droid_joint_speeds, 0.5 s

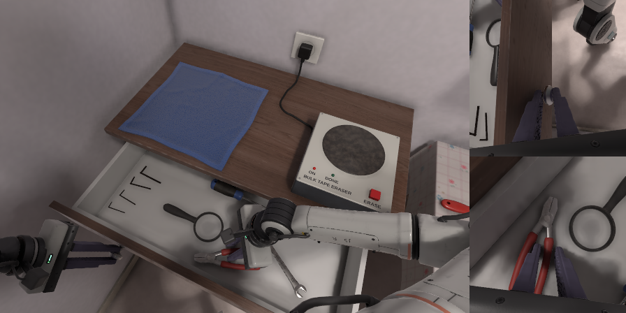R joints -3 73 -47 121 -125 44 -34, 263 -257 18, 11 33 -94, 97 -22 3, 24. L joints 21 31 -51 108 -125 72 -80, 349 26 61, 0 -51 -86, -76 56 -33, 18. Torso joints 362. Camera 120 -206 718, 50 -19 -84, -35 -94 1

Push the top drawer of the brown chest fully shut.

[0.01, 0.23, 0.07, 0.19, 0.15, 0.00, 0.05, 0.81, 0.00, 0.00, 0.00, 0.00, 0.00, 0.00, 0.00, 1.00, 0.000]
